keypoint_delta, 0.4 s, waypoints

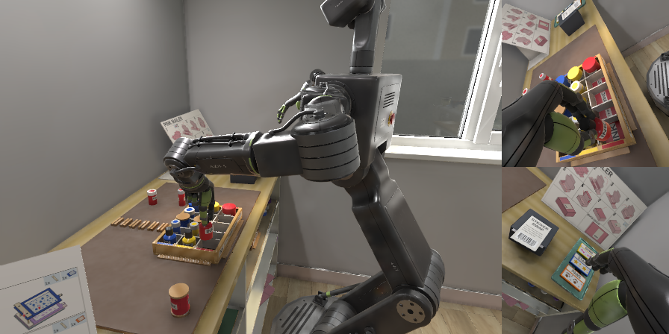R 195 250 1368, 1 100 0, -97 1 23, 96, tips 15 -12 123, 21 106 124, 4 106 125, -13 107 122, -28 104 102. L -115 375 673, 0 100 -1, -4 -1 -100, 12, tips 15 -33 124, 24 -59 125, 6 -61 125, -10 -42 56, -22 -42 51. Base. Camera 1301, 0 33 94, 100 0 0

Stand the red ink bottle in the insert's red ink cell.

R500500501500500498500500499 L499515499500500512500500487t501487496i498507498m500506498r500501501l501500500 B500500500
